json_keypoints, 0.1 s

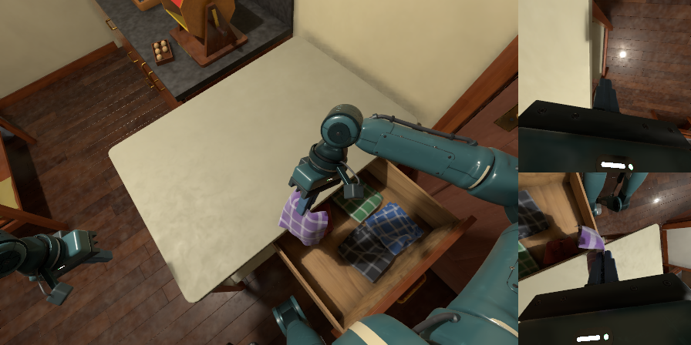R 315 -307 979, -19 47 -86, 3 88 47, 3. L 490 124 957, 0 -17 -99, 10 98 -17, 0. Base. Camera 209 -175 1505, 41 -17 -90, -56 -83 -9
{"right": {"points": [337.6, -363.2, 1082.4, 314.5, -317.3, 973.3, 315.2, -297.1, 984.1]}, "left": {"points": [490.5, 144.0, 1074.9, 491.1, 133.7, 954.9, 489.1, 114.1, 958.3]}, "base": [0.0, 0.0, 0.000]}

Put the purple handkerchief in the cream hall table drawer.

{"right": {"points": [313.2, -377.6, 1079.5, 287.8, -330.6, 971.3, 289.1, -308.1, 983.8]}, "left": {"points": [490.4, 144.0, 1074.7, 491.0, 133.7, 954.7, 489.0, 114.1, 958.0]}, "base": [-0.1, 0.0, 0.000]}
